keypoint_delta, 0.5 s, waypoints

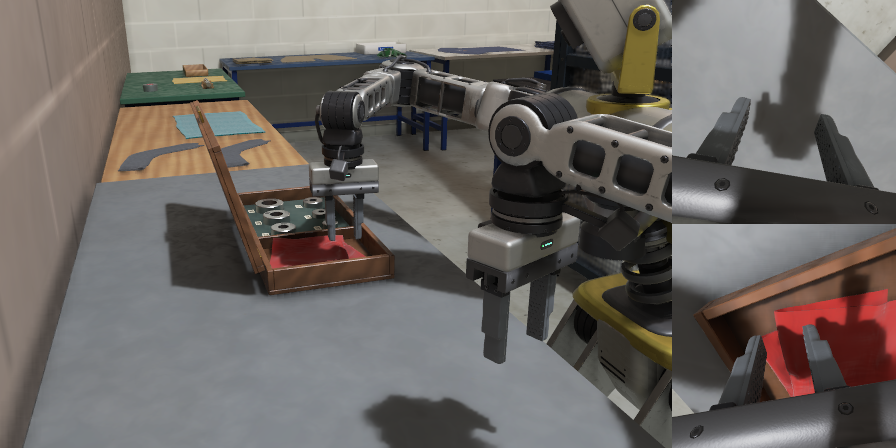R 6 388 1047, 0 100 0, -99 0 -14, 34. L 174 328 572, 0 100 0, -78 0 -62, 58. Base. Camera 470, -1 34 94, 100 2 0

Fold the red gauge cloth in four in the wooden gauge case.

R501557493501500500501501500 L500500500 B500500500
